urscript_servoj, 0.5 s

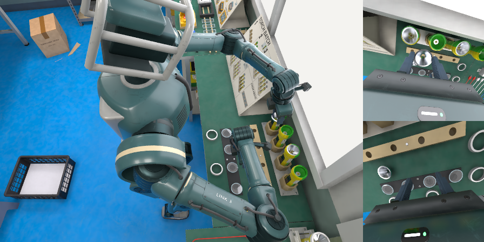R joints 74 30 -106 117 -123 76 -87, 362 -80 89, 17 0 -99, 1 -100 0, 60. L joints 72 17 -71 91 63 -99 68, 496 30 222, 17 0 -99, 0 -100 0, 45. Torso joints 459. Base. Camera 147 -432 1007, -3 52 -86, 100 -5 -7
servoj([1.3000, 0.5309, -1.8420, 2.0402, -2.1457, 1.3327, -1.5141]) # right
rq_move(115) # right
servoj([1.2539, 0.2885, -1.2470, 1.5845, 1.1005, -1.7323, 1.1793]) # left
rq_move(151) # left
set_torso([0.459])
set_base([0.000, 0.000, 0.0000])

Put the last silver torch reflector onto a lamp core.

servoj([1.2345, 0.1871, -1.8099, 1.7049, -2.1189, 1.3384, -1.5036]) # right
servoj([1.2791, 0.1338, -1.2662, 1.3070, 1.0614, -1.6557, 1.0781]) # left
rq_move(158) # left
set_base([0.000, 0.000, -0.0001])
